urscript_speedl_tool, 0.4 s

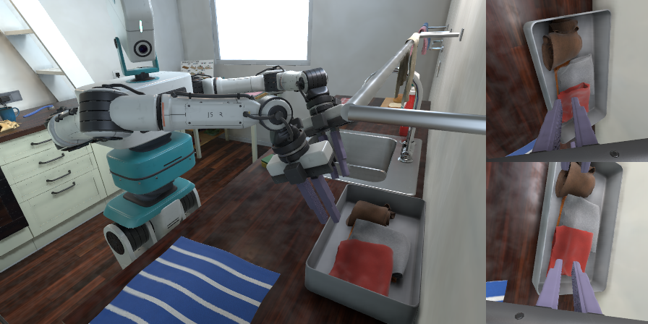R 163 383 497, 45 89 -7, 77 -43 -47, 18. L 231 365 650, 19 83 -52, 76 -46 -46, 18. Base. Camera 1444, -3 44 90, 100 6 0

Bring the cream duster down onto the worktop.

speedl(in_tool([0.010, 0.000, -0.014, -0.02, 0.02, 0.06]), a=5) # right
rq_move(220) # right
speedl(in_tool([0.016, -0.009, -0.015, -0.02, -0.01, -0.03]), a=5) # left
rq_move(220) # left
set_base([0.000, 0.000, 0.000])
